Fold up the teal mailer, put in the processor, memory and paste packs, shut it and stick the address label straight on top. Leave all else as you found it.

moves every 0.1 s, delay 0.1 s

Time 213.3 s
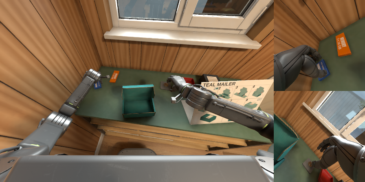C554 R547602339492590542483457589039t512513604i518565605m503565605r490566602l477567592e620572261 L427635379495599512534513407039t512487604i518435605m504435605r489434602l477433591e412599280 E500554

L491506503498500499500t500503500i500496500m500497500r500496500l500496500
L481513508496500498500t500509500i500491500m500491500r500491500l501493501
L472521513493500497500t501514500i500486500m500486500r500486500l501489499
L467526516492500496500t501517500i500484500m500484500r500485500l500489497
L470527515492500496500t500516499i500486499m500485500r500487500l499488494
R500499499 L476527512494500497500
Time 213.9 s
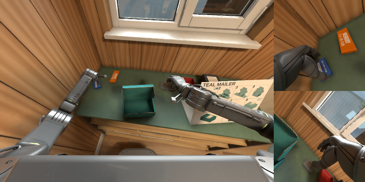C554 R547602339492590542483457589039t512513604i518565605m503565605r490566602l477567592e620572261 L419642384498600505534505406074t513504605i518417606m504418606r489418602l477420590e414595286 E500554

L484526508t500504499i500496499r500494500l500494497
L491526505
L495524502499499500500m500499500
L498521501
L499514500
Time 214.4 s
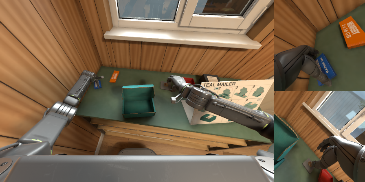C554 R547602338492590542483457589039t512513604i518565605m503565605r490566602l477567592e620572261 L414653387501600500535500406081t512510603i518411604m503411606r489410602l477412586e419593291 E500554

hold
hold
hold
hold
Li500505501m500503500r500503500l500502501
Li500507501m500505500r500505500l500503502
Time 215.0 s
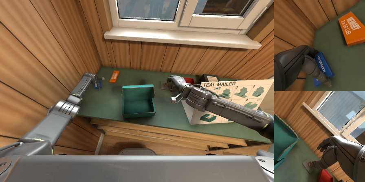C554 R547602339492590542483457589039t512513604i518565605m503565605r490566602l477567592e620572261 L414656387500600500535500406081t513511603i518412605m503411606r489410602l477413586e420593292 E500554

Li500502501
Lm500504499r500504500
Lm500504499r500504500l500503502
Lt500495502i499504501m500499500r500505500l500504502
Lt500485504i499509502m500501501r500501500
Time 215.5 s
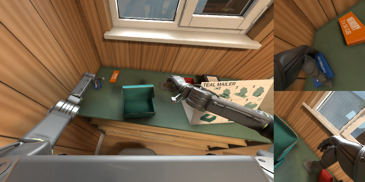C554 R547602339492590542483457589039t512513604i518565605m503565605r490566602l477567592e620572261 L414656387500600500535500406081t513512603i518413605m504416605r489416602l477417588e420593292 E500554

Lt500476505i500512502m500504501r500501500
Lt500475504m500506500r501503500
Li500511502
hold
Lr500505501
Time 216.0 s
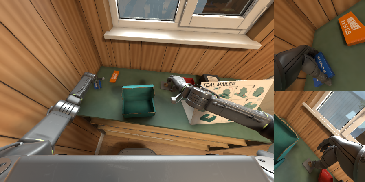C554 R547602339492590542483457589039t512513604i518565605m503565605r490566602l477567592e620572261 L414656387500600499535499406081t513509604i518415605m504416605r490416602l477419589e420593292 E500554

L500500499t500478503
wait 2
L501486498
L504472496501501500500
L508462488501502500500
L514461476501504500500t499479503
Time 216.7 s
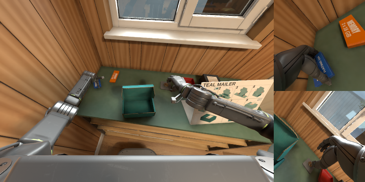C554 R547602338492590542483457589039t512513604i518565605m503565605r490566602l477567592e620572261 L415651386500600500535500406081t513509604i518415605m504416605r489416602l477419589e419593290 E500554

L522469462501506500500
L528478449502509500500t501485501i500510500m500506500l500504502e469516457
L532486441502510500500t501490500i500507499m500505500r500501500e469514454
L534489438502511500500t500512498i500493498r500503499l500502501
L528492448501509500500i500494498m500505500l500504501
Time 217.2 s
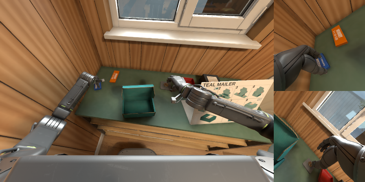C554 R547602339492590542483457589039t512513604i518565605m503565605r490566602l477567592e620572261 L425640368499600504525504403046t513486607i518429606m504425605r490422602l477422591e405600272 E500554

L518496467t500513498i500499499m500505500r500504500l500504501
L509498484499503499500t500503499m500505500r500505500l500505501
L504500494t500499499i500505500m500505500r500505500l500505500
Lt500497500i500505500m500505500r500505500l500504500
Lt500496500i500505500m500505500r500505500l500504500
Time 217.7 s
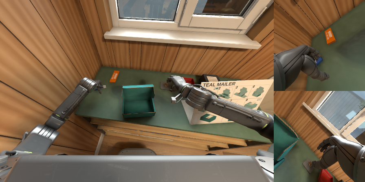C554 R547602339492590542483457589039t512513604i518565605m503565605r490566602l477567592e620572261 L430639360500600504520504402052t513496605i517431605m504433605r490429602l477431592e402601267 E500554

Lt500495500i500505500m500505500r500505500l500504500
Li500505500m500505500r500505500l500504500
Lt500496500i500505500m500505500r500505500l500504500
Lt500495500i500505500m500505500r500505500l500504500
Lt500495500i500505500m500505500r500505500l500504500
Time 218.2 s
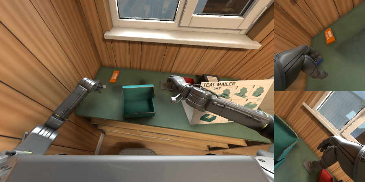C554 R547602339492590542483457589039t512513604i518565605m503565605r490566602l477567592e620572261 L430639360500600504520503402039t513491605i517438605m504440605r490436602l477436592e402601267 E500554

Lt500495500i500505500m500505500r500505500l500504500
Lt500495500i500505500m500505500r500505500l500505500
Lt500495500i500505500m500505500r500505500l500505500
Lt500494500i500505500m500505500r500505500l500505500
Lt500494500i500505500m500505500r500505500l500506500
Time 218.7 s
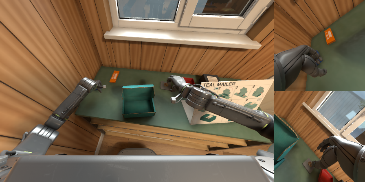C554 R547602339492590542483457589039t512513604i518565605m503565605r490566602l477567592e620572261 L430639360500600504520503402022t513482605i517446605m504449605r490445602l476444592e402601267 E500554

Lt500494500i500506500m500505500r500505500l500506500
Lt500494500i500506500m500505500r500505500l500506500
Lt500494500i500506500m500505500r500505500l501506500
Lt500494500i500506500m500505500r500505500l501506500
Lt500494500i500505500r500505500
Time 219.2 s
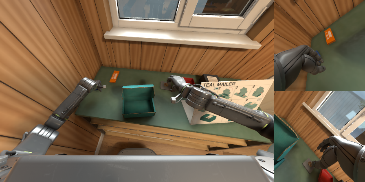C554 R547602339492590542483457589039t512513604i518565605m503565605r490566602l477567592e620572261 L430639360500600504520503402005t513473605i517455606m504456606r490453602l477454592e402601267 E500554

Lt500503500i500492500m500490500r500494500l500491500
Lt500510500i500486500m500485501r500487500l499486500
Lt500516500i500482500m500479500r500484500l500481500
Lt500518499i500481499m500480499r500484500l499484500
Lt500518500i500484500m500481499r500483500l500482499
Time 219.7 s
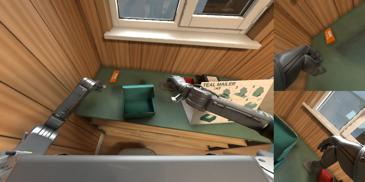C554 R547602339492590542483457589039t512513604i518565605m503565605r490566602l477567592e620572261 L430639360500600504520503402037t513486605i517438606m504436606r490437602l476435593e402601267 E500554

Lt500515500i500480499m500486500r500481499l500483497
Lt500515500i500481499m500485500r500480500l501485495
Lt500512499i500485499m500486500r500487500l501490495
Lt500509498l500493496
Lr500496500
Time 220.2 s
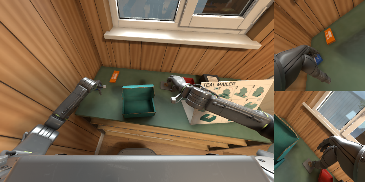C554 R547602339492590542483457589039t512513604i518565605m503565605r490566602l477567592e620572261 L430639360500600504520503402081t513508604i518412604m504412606r489413602l477414587e402601267 E500554

L499499502i500499500m500498500
L494500513500498500500
L489501527499496500500t500501500
L484503540498495500500
L480504548497494500500
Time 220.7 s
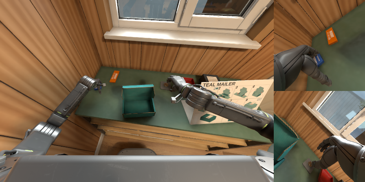C554 R547602339492590542483457589039t512513604i518565605m503565605r490566602l477567592e620572261 L428640365500600503522503402081t513511603i518411604m504410606r489410603l476412586e404600270 E500554

L478507544498495500500
L477510537499496500500
L476514526
L476515518
L482512510
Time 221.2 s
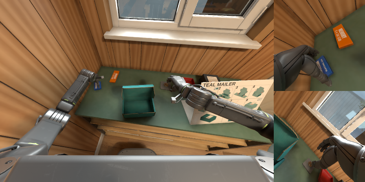C554 R547602338492590542483457589039t512513604i518565605m503565605r490566602l477567592e620572261 L419644380501600500527499404081t513511603i518411604m504410606r489410603l476412586e411596283 E500554

hold
hold
hold
hold
hold
L497507500
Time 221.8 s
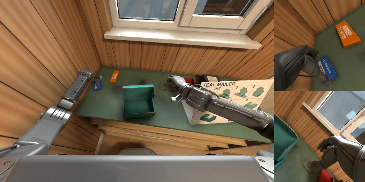C554 R547602339492590542483457589039t512513604i518565605m503565605r490566602l477567592e620572261 L415646383500600500528500404081t513511603i518411604m504410606r489410603l476412586e412595285 E500554

L495514501
L495518502
L496519501
L498518500
L499516499
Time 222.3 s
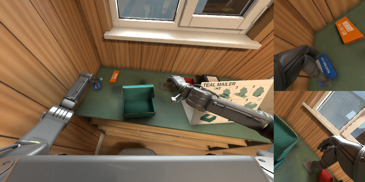C554 R547602339492590542483457589039t512513604i518565605m503565605r490566602l477567592e620572261 L414653383500600500528500404081t513511603i518411604m504410606r489410603l476412586e415595287 E500554

L500511498
hold
hold
hold
hold
Lt500497501i500506501m500503500r500503500l500502501
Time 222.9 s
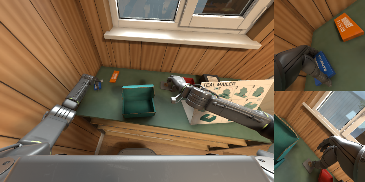C554 R547602339492590542483457589039t512513604i518565605m503565605r490566602l477567592e620572261 L414656383500600500528500404081t513511603i518411604m504410606r489410603l476412586e416595287 E500554

Lt500495501i500508501m500505499r500505500l500503502
Lt500499500i500502501m500504500
Lm500505500r500504500
Lt500490502i500507501m500501500r500507500l501503502
Lt500478504i500514502m500503500l501506503
Lt500467503i500517501m500506500r500502500
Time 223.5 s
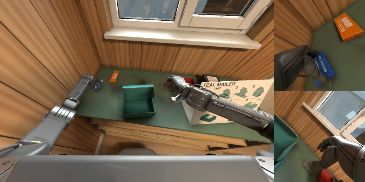C554 R547602339492590542483457589039t512513604i518565605m503565605r490566602l477567592e620572261 L414656383500600500528500404081t513511603i518414605m504415605r489416602l476416588e416595287 E500554

Lt500465503i500516502m500507501r500504501l500502501
Li499517502
Lt500468502m500508501
Li500519502
Li500519502m500509500r501505501
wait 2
L500497500
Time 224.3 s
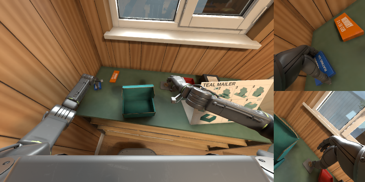C554 R547602339492590542483457589039t512513604i518565605m503565605r490566602l477567592e620572261 L414656383500600500528500404080t513507604i518415605m503415605r490415602l477420590e416595287 E500554

L500494500
L500489500t499469502
L501485498
L504479495
L508474489
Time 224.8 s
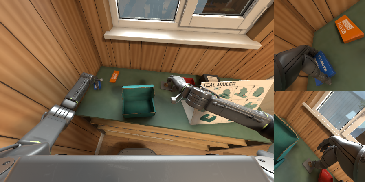C554 R547602338492590542483457589039t512513604i518565605m503565605r490566602l477567592e620572261 L414652383500600500528500404080t513507604i518415605m503415605r490415602l477420590e415595286 E500554

L514474480500502500500
L519477469501504500500
L525482458501506500500e475510466
L529486450502508500500
L532488446502509500500
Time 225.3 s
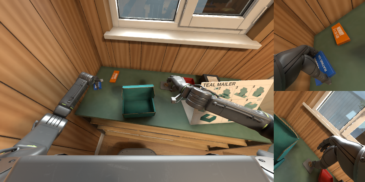C554 R547602339492590542483457589039t512513604i518565605m503565605r490566602l477567592e620572261 L422643372500600502523502403080t513507604i518415605m503415605r490415602l477420590e406599275 E500554

L533489443501509500500
L533489442501509500500
L533489442501509499500
L533489442501510499500
L533489443501510499500t498469502
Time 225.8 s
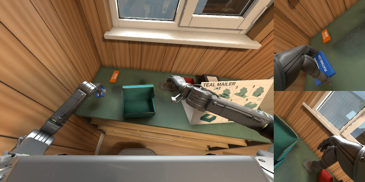C554 R547602339492590542483457589039t512513604i518565605m503565605r490566602l477567592e620572261 L433639352499600505512505401080t513507604i518415605m503415605r490415602l477420590e400601262 E500554

L533489443501510500500
L533489443502509500500
L533490442502509500500e489497472
L533490442502509499500
L534489444502511499500
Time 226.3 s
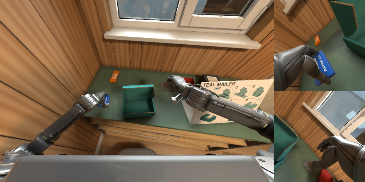C554 R547602339492590542483457589039t512513604i518565605m503565605r490566602l477567592e620572261 L448635328500600509498509400080t512508604i518415605m503415605r490415602l477420590e394601247 E500554

L537489446502512499500
L542490453504515499500
L548491461506518498500t501470502m501509501r500506501
L552492474508521496500
L553493485509522495500
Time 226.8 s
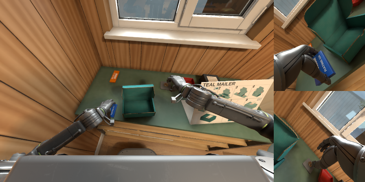C554 R547602339492590542483457589039t512513604i518565605m503565605r490566602l477567592e620572261 L464631312504599515478515404080t512508604i518415605m504415605r489415602l477420590e395603241 E500554

L552494494509523495500
L551495500510523495500
L551495503510524495500
L549496505510523495500
L546496505510522495500
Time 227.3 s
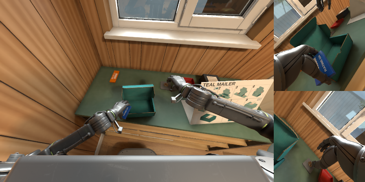C554 R547602339492590542483457589039t512513604i518565605m503565605r490566602l477567592e620572261 L485629312516596524451529418080t513508604i518415605m504415606r489415602l477420590e402607246 E500554

L540497504509519495500
L527497503506513496500
hold
hold
hold
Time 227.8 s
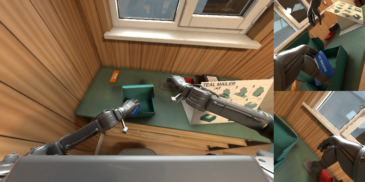C554 R547602339492590542483457589039t512513604i518565605m503565605r490566602l477567592e620572261 L496628313524593528440537429080t513508604i518415605m504415606r489415602l477420590e405609250 E500554

L500500499
Le498498503
hold
hold
hold
L505502511499500502500
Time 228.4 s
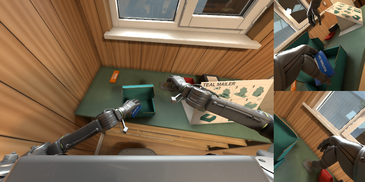C554 R547602339492590542483457589039t512513604i518565605m503565605r490566602l477567592e620572261 L496628313525593528440537430080t513508604i518415605m504415606r489415602l477420590e404608251 E500554

L510505523497500503500
L516510536494500506500
L519516542491500507500t501470502m499508500
L517526535489500510500
L512536523487500511500
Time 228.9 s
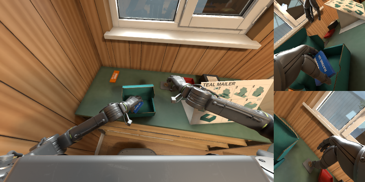C554 R547602339492590542483457589039t512513604i518565605m503565605r490566602l477567592e620573261 L500632322520595523438530428080t513508604i518415605m504415605r489415602l477420590e411610261 E500554

L507541512487500512500
L504542505487501511500
L502537502489500509500
L501531500491500508500
L500524500
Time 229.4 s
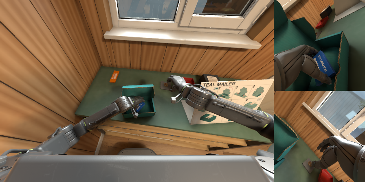C554 R547602339492590542483457589039t512513604i518565605m503565605r490566602l477567592e620572261 L503648328504600504435506425080t513508604i518415605m503415605r489415602l477420590e421610270 E500554

L500518499497500504500
L499511499
L499505499499500501500
hold
hold
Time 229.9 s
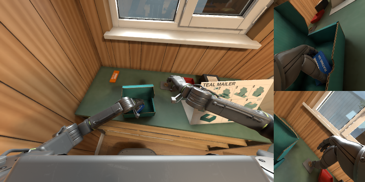C554 R547602339492590542483457589039t512513604i518565605m503565605r490566602l477567592e620572261 L503654328500600500435500424080t513508604i518415605m503415605r489415602l477420590e423611271 E500554

Lt499470502m501508500
hold
hold
Le508507490
Le518516477
Le528522467
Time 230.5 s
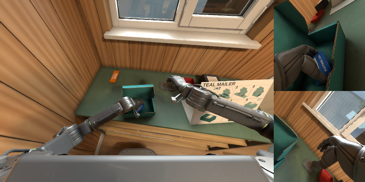C554 R547602339492590542483457589039t512513604i518565605m503565605r490566602l477567592e620572261 L503654328500600500435500424080t513508604i518415605m504415605r489415602l477420590e425613268 E500554

Le535523462
L499500499e541521461
Le538516467
hold
hold
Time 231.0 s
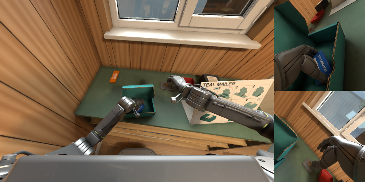C554 R547602339492590542483457589039t512513604i518565605m503565605r490566602l477567592e620572261 L503654328500600500434500424080t513508604i518415605m504415605r489415602l477420590e438620255 E500554

L498500499t498471502r500506501
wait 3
Lt499475503i500515502m500507501r500505501
Lt500490502i500506501m500503500r500502500
Lt500501500i500499500m500499500r500499500
Ll500499499
Lt500501500i500498500m500498500r500498500l500498499
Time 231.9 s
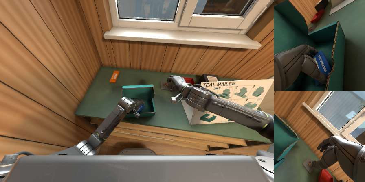C554 R547602339492590542483457589039t512513604i518565605m503565605r490566602l477567592e620572261 L503655328500600500435500424081t512511603i518414605m504414605r489414602l477420590e440620254 E500554

Li500498500m500498500r500498500l500497499
Lt500502500i500498500m500497500r500497500l499495498
Li500498499
Lt500501500l500497499
Lt500499501l500495497
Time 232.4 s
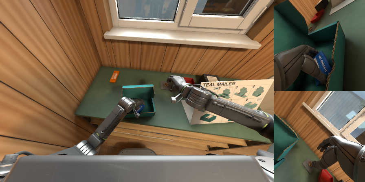C554 R547602339492590542483457589039t512513604i518565605m503565605r490566602l477567592e620572261 L503654328500600500435500424081t512513602i518411604m504411605r489411602l477417588e440620254 E500554

L499499499
L499487498503500498500i500497499e491498502
L498472498506500495500i500496499e483497502
L498456497510500492500i500497499e480497499
L496447496511500490500i500499500
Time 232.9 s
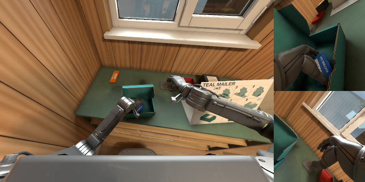C554 R547602339492590542483457589039t512513604i518565605m503565605r490566602l477567592e620572261 L503650328503600504435505424081t512511603i518410604m504411605r489411602l477414587e436620255 E500554

L486444492511499490500
L473445489510497491500t501499500i500501500r500499500
L459449484508496493500
L449453482507494495500
L442456480506494497500
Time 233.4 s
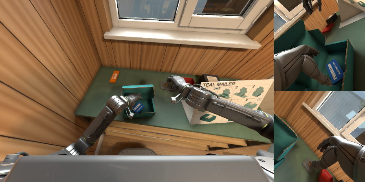C554 R547602339492590542483457589039t512513604i518565605m503565605r490566602l477567592e620572261 L494629325514597518439523424081t513510603i518411604m504411605r489410602l477413586e424618249 E500554

L440458481505493497500
L440459490505493497500
L441460503505492497500
L443461519506491497500
L445463531506491497500e474484511
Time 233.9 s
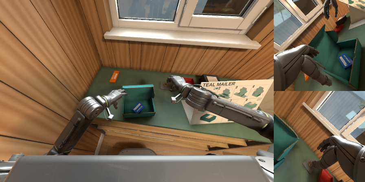C554 R547602339492590542483457589039t512513604i518565605m503565605r490566602l477567592e620573261 L474614321516595526447530421081t513510603i518411604m504411605r489409602l477413586e410613242 E500554

L447464539506491497500e480485517
L449464542507491497500
L457458535508489496500
L467451524510486495500
L480450511510486495500e496494517
